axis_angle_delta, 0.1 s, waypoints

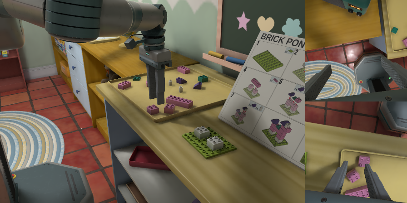R 487 -428 67, 0 -1 -100, -6 100 -1, 43. L 489 183 317, 0 0 -100, 0 -100 0, 128. Base. Camera 133 -1222 442, 36 84 -41, 91 -41 -5

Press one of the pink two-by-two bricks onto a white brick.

right position: -0.6 2.3 -1.2; rotation: 0.21 0.10 0.97 1.0
left position: 0.0 0.0 0.0; rotation: -0.64 -0.77 -0.01 0.1
base: 0.0 0.0 0.0
